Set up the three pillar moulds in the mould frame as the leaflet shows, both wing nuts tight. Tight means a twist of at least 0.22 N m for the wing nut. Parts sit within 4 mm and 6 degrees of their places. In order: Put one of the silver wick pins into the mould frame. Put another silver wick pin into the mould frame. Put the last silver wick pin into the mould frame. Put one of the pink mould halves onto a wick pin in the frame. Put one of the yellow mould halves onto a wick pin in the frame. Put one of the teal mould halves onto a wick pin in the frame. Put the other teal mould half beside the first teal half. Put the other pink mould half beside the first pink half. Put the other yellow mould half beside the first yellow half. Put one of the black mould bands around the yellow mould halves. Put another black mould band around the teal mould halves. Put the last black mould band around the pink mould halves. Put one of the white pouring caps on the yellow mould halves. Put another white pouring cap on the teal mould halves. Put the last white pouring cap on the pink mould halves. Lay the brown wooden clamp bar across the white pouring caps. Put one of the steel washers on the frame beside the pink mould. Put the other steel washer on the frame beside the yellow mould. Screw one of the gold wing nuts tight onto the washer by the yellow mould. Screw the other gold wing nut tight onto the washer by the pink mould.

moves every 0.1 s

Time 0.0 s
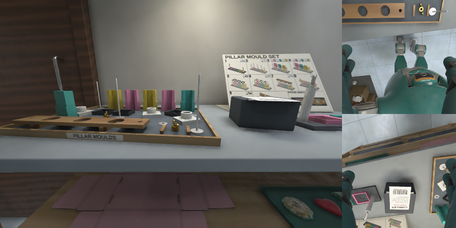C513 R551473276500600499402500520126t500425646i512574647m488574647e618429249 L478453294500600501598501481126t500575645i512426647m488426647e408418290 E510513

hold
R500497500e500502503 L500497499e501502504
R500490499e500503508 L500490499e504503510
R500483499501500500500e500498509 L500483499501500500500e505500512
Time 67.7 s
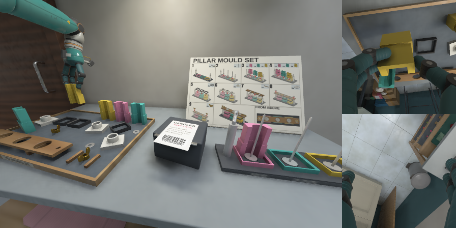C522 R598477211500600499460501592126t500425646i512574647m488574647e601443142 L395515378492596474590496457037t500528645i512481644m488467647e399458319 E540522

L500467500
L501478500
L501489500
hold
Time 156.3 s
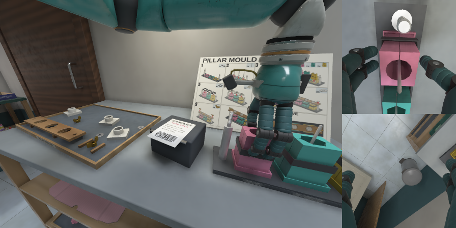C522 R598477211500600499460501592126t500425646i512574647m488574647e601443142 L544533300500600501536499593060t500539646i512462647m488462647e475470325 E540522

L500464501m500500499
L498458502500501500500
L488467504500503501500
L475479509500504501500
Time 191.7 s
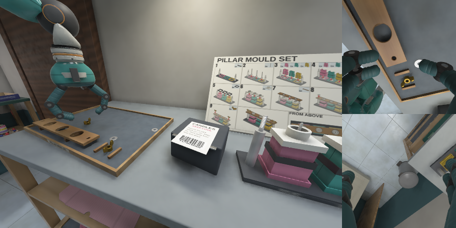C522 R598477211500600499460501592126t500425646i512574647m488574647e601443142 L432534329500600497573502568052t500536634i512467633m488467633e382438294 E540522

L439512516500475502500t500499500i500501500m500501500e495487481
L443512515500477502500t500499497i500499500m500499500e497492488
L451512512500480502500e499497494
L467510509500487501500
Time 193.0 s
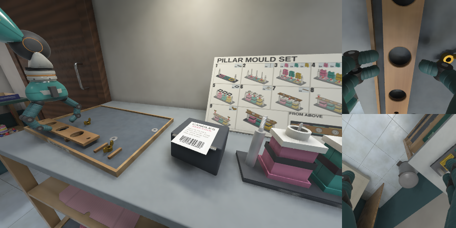C522 R598477211500600499460501592126t500425646i512574647m488574647e601443142 L407546336500600499543501590052t500535632i512466633m488466633e380435290 E540522

L500518500
L500511500
hold
hold
hold
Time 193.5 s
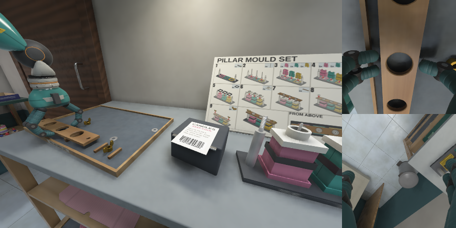C522 R598477211500600499460501592126t500425646i512574647m488574647e601443142 L407550337500600499543501590052t500535632i512466633m488466633e381437293 E540522

L499500500500499500500t500492498i500508498m500509498
L499499501t500488498i500512498m500512498
L499500501t500489498i500511498m500511498
Lt500502500i500497500m500497500
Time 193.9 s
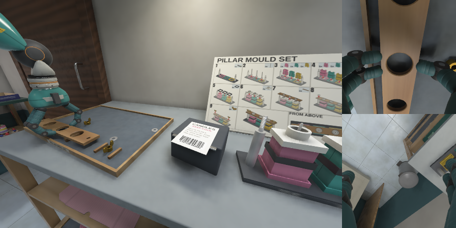C522 R598477211500600499460501592126t500425646i512574647m488574647e601443142 L406550337500600499543501590043t500531632i512471633m488471632e381437293 E540522

Lt500500499i500498499m500499499
Lt500497498i500500499m500501499
Li500502499
L500499499i500503498m500503498
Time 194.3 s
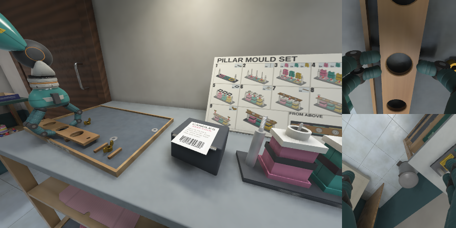C522 R598477211500600499460501592126t500425646i512574647m488574647e601443142 L406550337500600499543501590045t500531631i512469632m488469632e381437293 E540522

hold
L500498500
Lt500496497i500504498m500504498
L500497501
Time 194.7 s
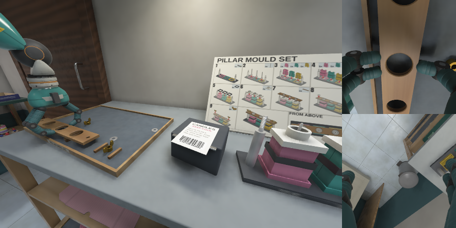C522 R598477211500600499460501592126t500425646i512574647m488574647e601443142 L406550337500600499543501590045t500531631i512470631m488470631e381437293 E540522

L500494500
L502491499t500494498i500505499m500505499
L506485498
L512478497
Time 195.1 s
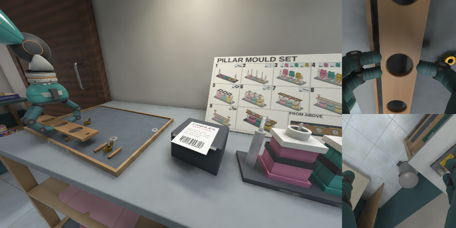C522 R598477211500600499460501592126t500425646i512574647m488574647e601443142 L407546336500600499543501590044t500531629i512470630m488470630e381435290 E540522

L523474493
L534474489
L542476486500499499500e499499497
L547480484e499505503
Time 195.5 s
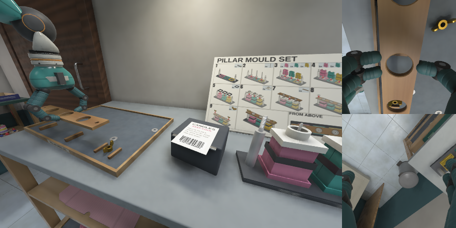C522 R598477211500600499460501592126t500425646i512574647m488574647e601443142 L421534332500600500542500591044t500531629i512470631m488470631e380433287 E540522

L550483483499499500500
L552486483499499500500
L553487483
L553489482
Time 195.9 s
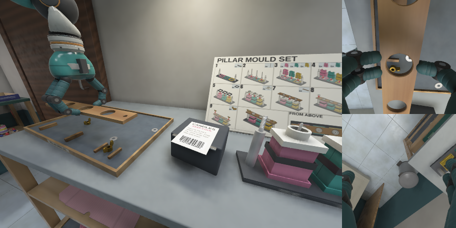C522 R598477211500600499460501592126t500425646i512574647m488574647e601443142 L443527324499600500541501591044t500531629i512470631m488470631e383437295 E540522

L552490482499499499500
L553491482
L553492482
L553493482500499500500
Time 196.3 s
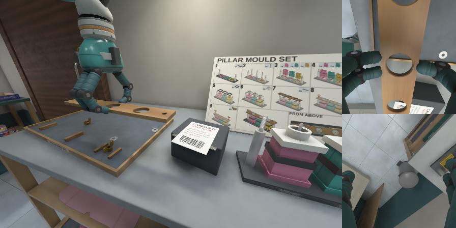C522 R598477211500600499460501592126t500425646i512574647m488574647e601443142 L466523315500600499541501591044t500531629i512470631m488470631e393451313 E540522

L553493483e550532541
L553494482500499500500e556525535
L553494482
L553494482500499499500
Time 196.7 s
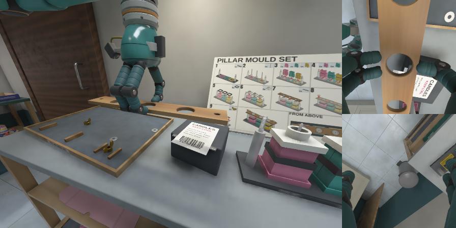C522 R598477211500600499460501592126t500425646i512574647m488574647e601443142 L490520307500600500539500592044t500531629i512470631m488470631e418463328 E540522

L553496481
L553495482
L553495482500499500500
L552495482
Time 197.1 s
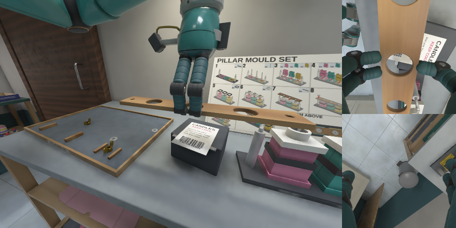C522 R598477211500600499460501592126t500425646i512574647m488574647e601443142 L513518299500600500538500593044t500531629i512470631m488470631e446469332 E540522

L552495482
L553496482500499499500
L553496482
L553497482
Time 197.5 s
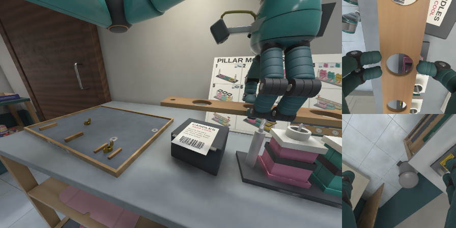C522 R598477211500600499460501592126t500425646i512574647m488574647e601443142 L536516291499600500537501593044t500531629i512470631m488470631e472469326 E540522

L553497482
L552498483500499499500
L551498483
L548500484
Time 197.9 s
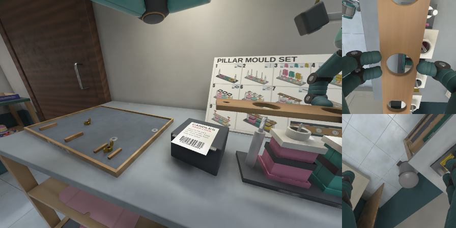C522 R598477211500600499460501592126t500425646i512574647m488574647e601443142 L559515282499600499536501593044t500531629i512470631m488470631e493468314 E540522

L541502487
L532503490501499499500
L521505493
L512507496
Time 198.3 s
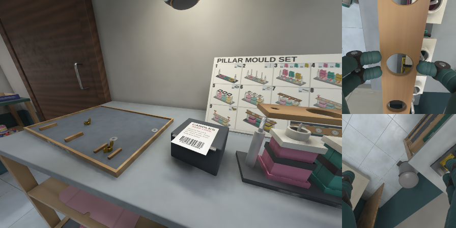C522 R598477211500600499460501592126t500425646i512574647m488574647e601443142 L573517277499600500535500594044t500531629i512470631m488470631e504467303 E540522

L505505499
hold
hold
hold
